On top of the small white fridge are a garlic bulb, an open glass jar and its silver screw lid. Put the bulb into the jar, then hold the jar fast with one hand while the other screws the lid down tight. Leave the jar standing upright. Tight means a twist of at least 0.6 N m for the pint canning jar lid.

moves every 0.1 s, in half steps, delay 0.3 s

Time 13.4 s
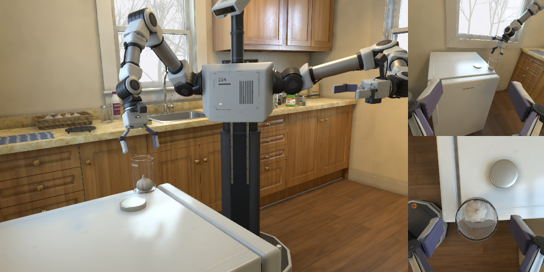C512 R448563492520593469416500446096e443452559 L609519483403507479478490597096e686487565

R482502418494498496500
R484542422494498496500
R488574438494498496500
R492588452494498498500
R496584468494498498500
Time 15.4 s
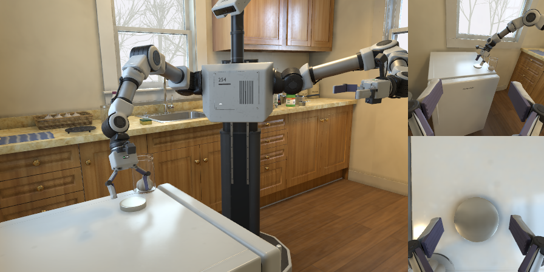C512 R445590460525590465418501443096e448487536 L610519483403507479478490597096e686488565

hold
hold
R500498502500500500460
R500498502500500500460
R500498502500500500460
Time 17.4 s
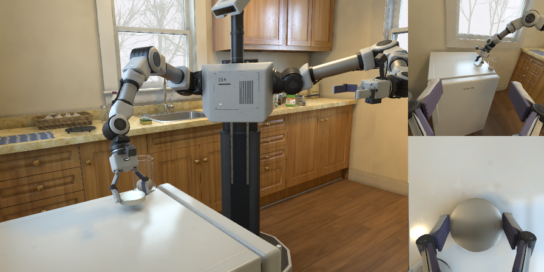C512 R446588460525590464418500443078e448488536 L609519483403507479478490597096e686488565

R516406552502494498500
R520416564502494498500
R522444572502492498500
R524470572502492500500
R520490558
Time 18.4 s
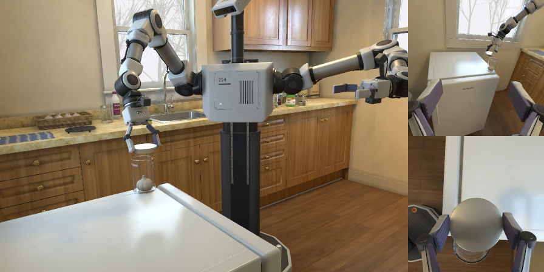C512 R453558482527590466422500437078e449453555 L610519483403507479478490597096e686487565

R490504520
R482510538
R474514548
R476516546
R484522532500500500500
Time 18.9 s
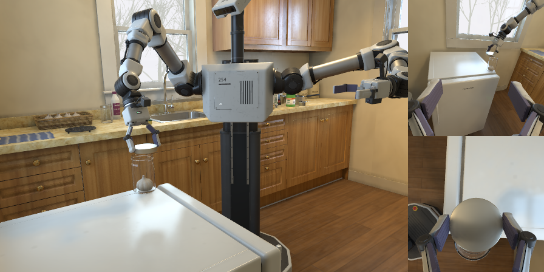C512 R452559485527590466422500437078e446452557 L610519483403507479478490597096e686488565

R492526518
R496518508
R498506504
hold
hold
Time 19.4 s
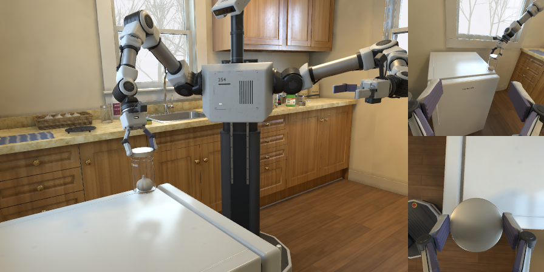C512 R448564492528590466422500437078e440453560 L609519483403507479478490597096e686487565

R498498502
R498502502
R498508502
R498512502
R498514502
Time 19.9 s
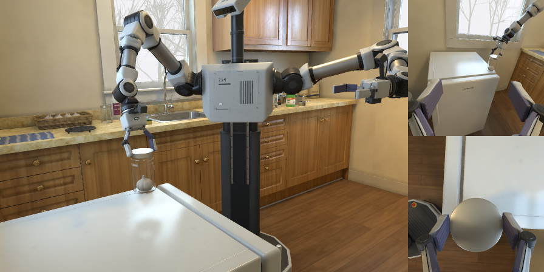C512 R448564492527590466422500437078e439454560 L609519483403507479478490597096e686487565

R498512502
hold
hold
hold
R498500502500500500518
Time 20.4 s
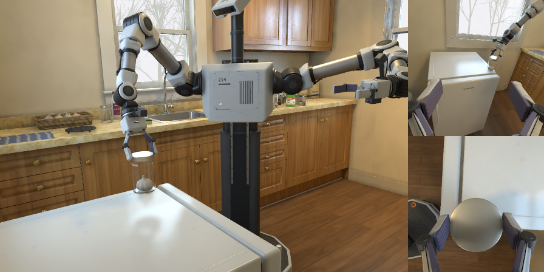C512 R448567492528590466422500437078e439455558 L609519483403507479478490597096e686487565

hold
hold
hold
R500500504498500498500
R500504504492498492500
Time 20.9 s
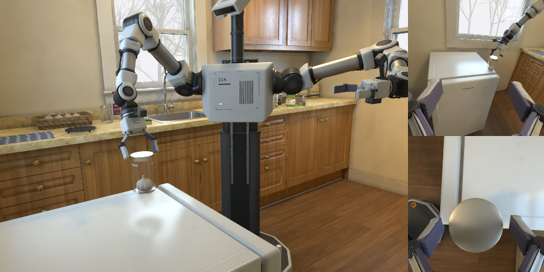C512 R448567492528590466422500437096e439456558 L610519483403507479478490597096e686487565

R500510502484496486500
R498514502476494480500
R496518504474494476500
R496518504472492474500
R498518502472492474500
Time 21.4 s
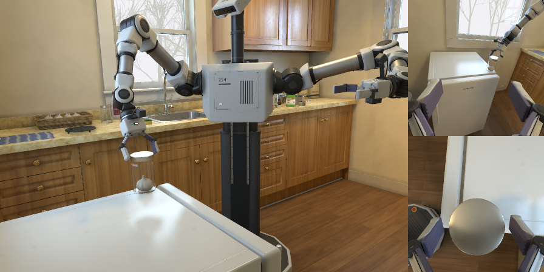C512 R448569492534585461423501436096e435457559 L610519483403507479478490597096e686487565

R500516500472494476500
R500518502472494476500
R500520502472492474500
R500520502472492474500
R500522502474494474500
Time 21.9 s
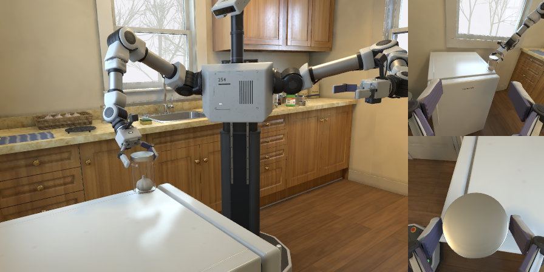C512 R448573492553565445428501431096e422469561 L609519483403507479478490597096e686487565

R500522500474494474500
R502522500474494472500
R502524500474492472500
R502524500476494474500
R502524502476494474500
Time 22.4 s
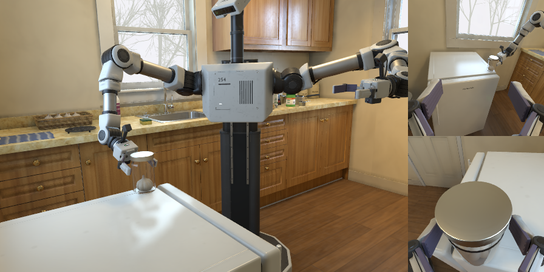C512 R448579491569537437432501426096e416485558 L609519483403507479478490597096e686487565

R502518502482496480500
R502514502488496486500
R502504502492498492500
hold
hold
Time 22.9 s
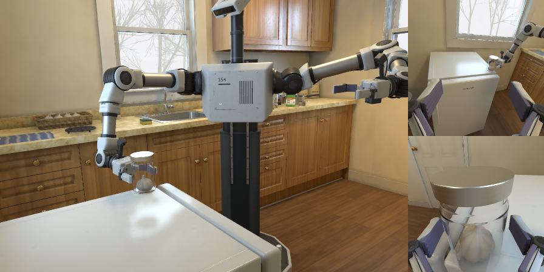C512 R449585491577510437437500423096e418504550 L609519483403507479478490597096e686488565

R500498502500500500460
R500500502500500500460
R498500502500500500460
R498498502500500500460
R498498502500500500490
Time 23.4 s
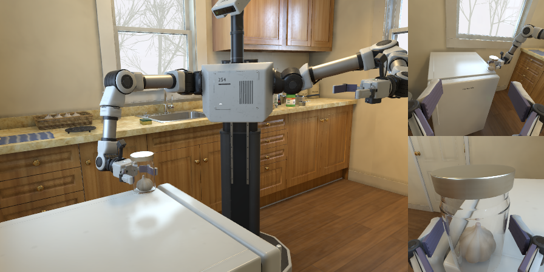C512 R449585491578507437437500422080e419508549 L609519483403507479478490597096e686488565

R500498502500500500490
R500498502500500500490
hold
hold
hold
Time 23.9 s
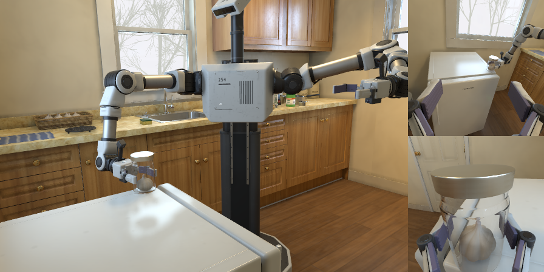C512 R449585491578507437437500422077e419508549 L609519483403507479478490597096e686487565

hold
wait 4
R508480496 L478504496506498490500
R520460490 L452514486512496480500
R538452476498500502500 L430520478518494474500
R556458466496500504500 L424524474520492470500
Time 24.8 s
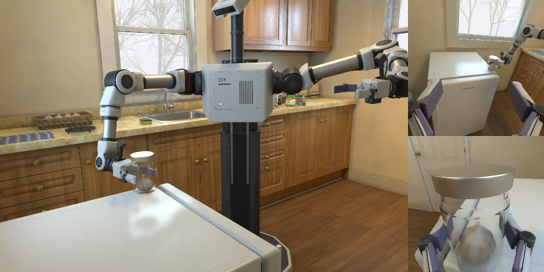C512 R450584491578507437437500422077e419507549 L608520482403509478477489597096e685485564

R570472456496500506500 L422526470522490468500
R580486454496500506500 L422526470522490468500
R582496452494500506500 L422526472520490468500
R584498452492500506500 L420524472520488468500
R582498452494500506500 L420524472518486468500
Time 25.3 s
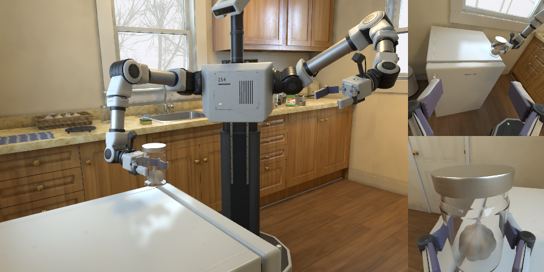C512 R464576481577509437437496422077e430498542 L590526475410537477468480592096e661459548

R582496452494500506500 L422524474518486468500
R582496452494500506500 L424524474518486470500
R584496452494500506500 L422522472518484470500
R582498452494502506500 L422522470516484470500
R582498452494502506500 L424522470516484468500
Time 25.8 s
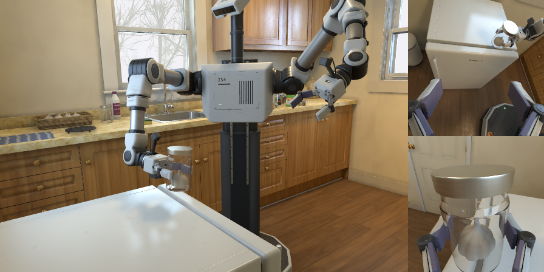C512 R483576470577509437438489422077e447498534 L572532468425562477454476585096e633446538

R584498450494500508500 L422524470516484468500
R584496450494500508500 L420524472514482468500
R582496450494500506500 L422522472512482470500
R580496452494502506500 L424520472512482470500
R572496458494502506500 L426520472512482470500
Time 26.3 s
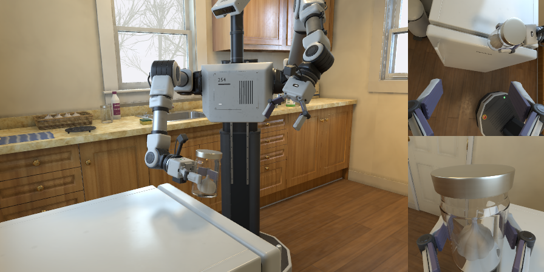C512 R505577456577511437439482423077e467500529 L552539459448583479437479574096e596444533

R564496464 L430520472510482470500
R544496476496500502500 L444516480506486478500
R528496486498500502500 L462510488504490486500
R514496494 L484504496
L496500502500498498500
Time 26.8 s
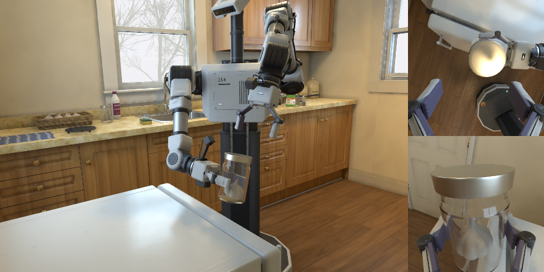C512 R523576445576512436440476424077e482505527 L534544452475595483422491562096e569456530

hold
R500496504
hold
hold
hold
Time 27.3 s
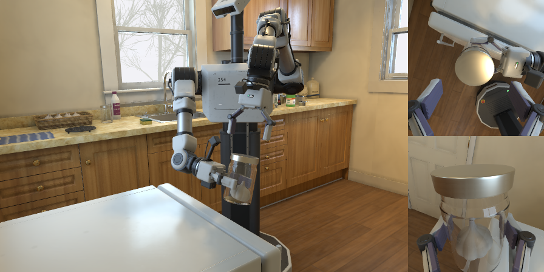C512 R526576443576512436440475424077e484507527 L530546450480597484420493559096e564461529

L502496504
L502494506
hold
L500498504
hold
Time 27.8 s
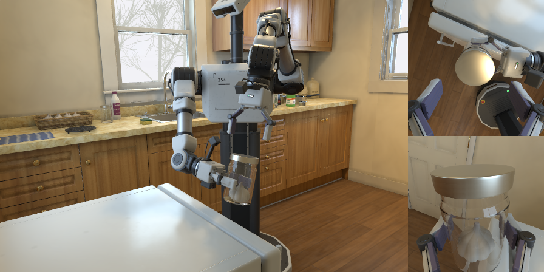C512 R525577443576512436440475424077e484507527 L530545450480597484420493559096e564461529

hold
L498516498
L494536494
L490546490
L490544490
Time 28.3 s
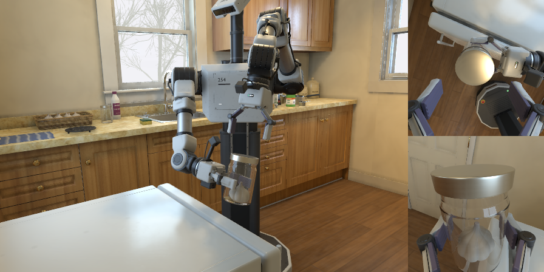C512 R525577443576512436440475424077e484507527 L530545450480597484420493559096e564460529

L492538494
L494530498
L496524500
L498516500
L498510502
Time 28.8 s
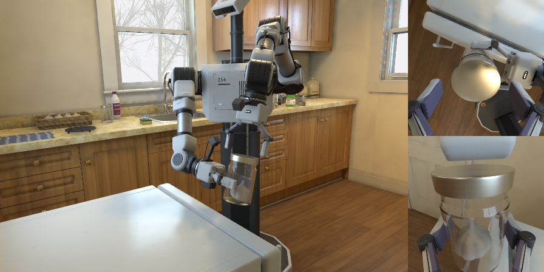C512 R525577443576512436440475424077e484507527 L528556447480597484420493559096e563468524

L500502502
hold
L502496504500500500460
L500498504500500500460
L500498504500500500460
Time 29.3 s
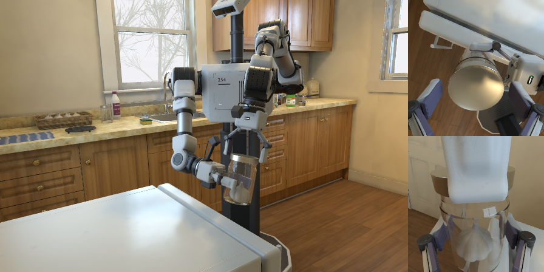C512 R525577443576512436440475424077e484507527 L527560447480597484420493559096e562471523

L500498502498500500460
L500498502498500500490
L500498504500500500490
L500498504500500500490
hold
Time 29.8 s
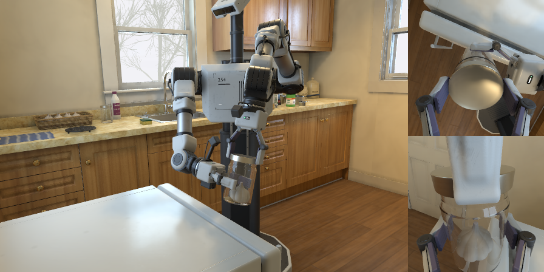C512 R525577443576512436440475424077e484507527 L527560447480597484420493559078e562471523

hold
hold
L502500502
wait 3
L500500504494522496500
L500500504490546492500
L500500502486570488500
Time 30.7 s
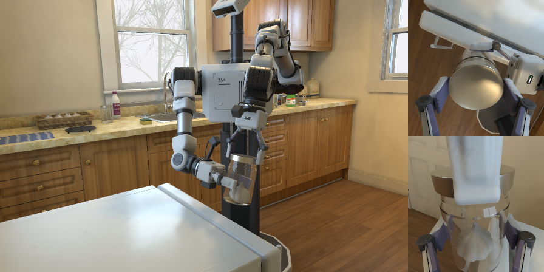C512 R526577443576512436440475424077e484507527 L527560447480597484420493559078e562471523

L500500502482586486500
L500500502480596484500
L500500504478602484500
L500500504478604482500
L502500502476604482500
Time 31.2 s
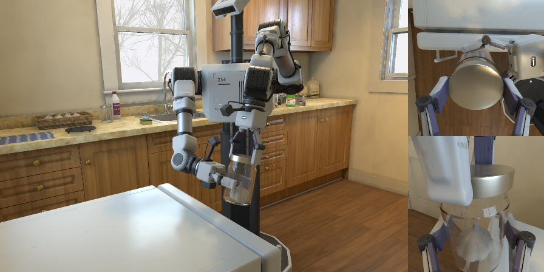C512 R525577443576512436440476424077e484507527 L527560447480597484452504587078e562471523

L502500502478604482500
L500500502478604482500
L500500502478604482500
L500500502478602484500
L500500502478602484500
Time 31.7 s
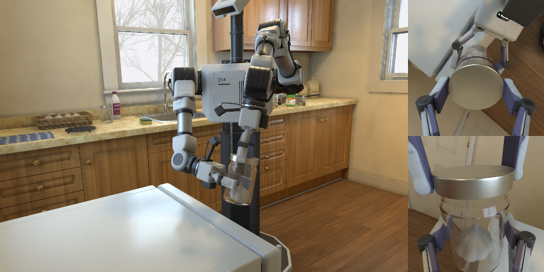C512 R525577443576512436440475424077e484507527 L527560447480597484540523589078e562471523

L500500502476604482500
L500500502476604482500
L500500502478604482500
L500500502478604482500
L500500502476606482500
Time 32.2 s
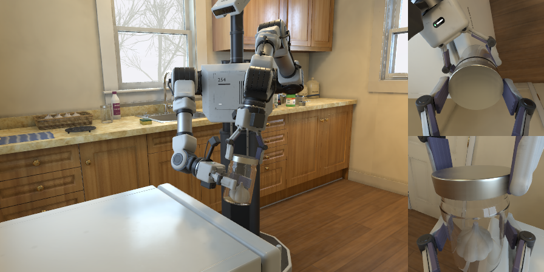C512 R525577443576512436440476424077e484507527 L527560447480597484596523518078e562471523

L500500502476604482500
L500498502478604482500
L500498502478602482500
L500500502476604484500
L500500502476604482500
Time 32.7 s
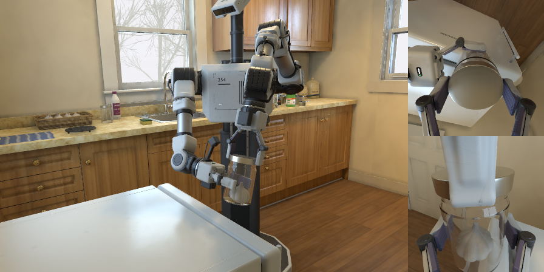C512 R525577443576512436440476424077e484507527 L527560447480597484573504432078e562471523

L500498502476604482500
L500498502478598484500
L500500502480590486500
L500500502482578486500
L500498504484570488500
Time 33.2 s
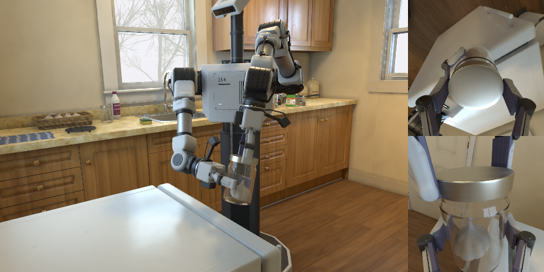C512 R525576443576512436440475424077e484507527 L527560447480597484492482402078e562471523

L500498504486558490500
R502496506502490502500 L500498504490546494500
L500498504494530496500
hold
hold
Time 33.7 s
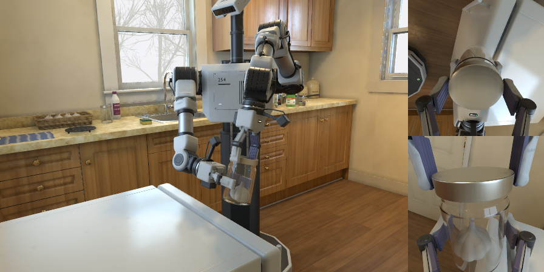C512 R525577443573511433437475427077e485507527 L527560447480597484436475428079e562472523

hold
L502498502494522496500
L502498502490538494500
L500498504492534494500
R504496506502486502500 L500498504
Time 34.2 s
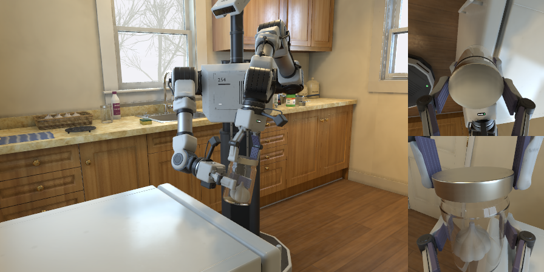C512 R525577443575512435439475425077e485507527 L527560447480597484427474437077e562471523

hold
hold
L502498502
L502498502498508498520
hold
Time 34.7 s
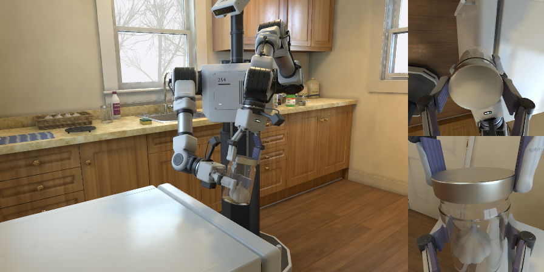C512 R525577443575512435439475425077e485507527 L527560447479597484418474448076e562471523

hold
R498496502500502498500
L504484506
R502496504500504500500 L510460510
L520436522
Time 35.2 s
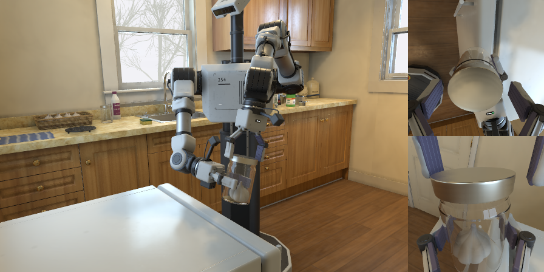C512 R525577444577513438442475422076e484507527 L527560447479597484417474451096e562472523

L532424538
R488496510 L544434552
R466496522500502498500 L550454560
R442496538504502494500 L544476556
R422498550506500492500 L532488542
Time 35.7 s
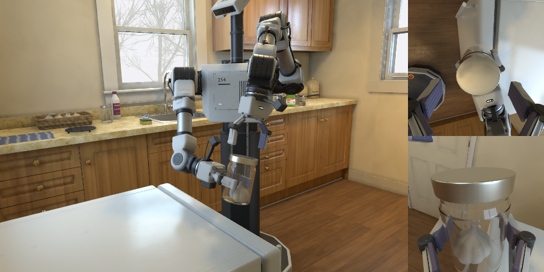C512 R526577443576513436440475424076e484507527 L531550450480596484416474452096e564462528

R410498558506498492500 L518494526
R406498558506498492500
R406498560506500492500
R408498560506500492500
R408498560506500492500
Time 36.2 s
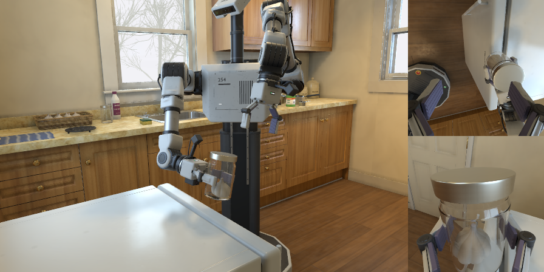C512 R508576454576511436439481423076e470501528 L540543461479596484416474452096e568449537

R406498560506498492500
R406498560506498494500
R406498560506500494500
R408498560506500492500
R408498560506500492500
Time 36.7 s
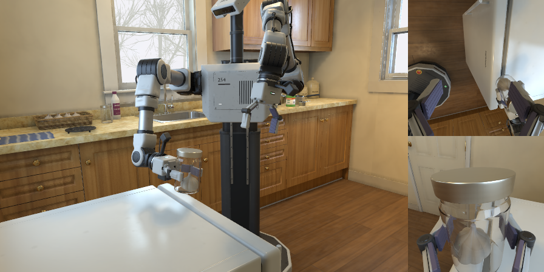C512 R487576467577509436437488423076e452498532 L540544461480597484416474452096e568450537

R410498560506498492500
R412500558506500492500
R426514548504500494500
R448534534
R470544520502500500500
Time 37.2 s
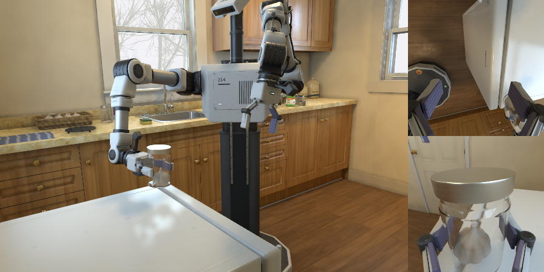C512 R461577483577507437437497422076e425499546 L540544462480597484416474452096e568450536

R488538510
R500522504
hold
R502500504
hold
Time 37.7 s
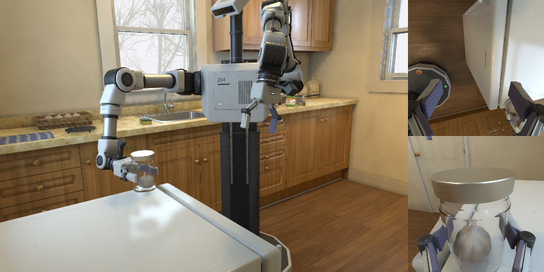C512 R450584489578507437437500422076e420506548 L540544461480597484416474451096e568450536

hold
hold
hold
hold
L504498500
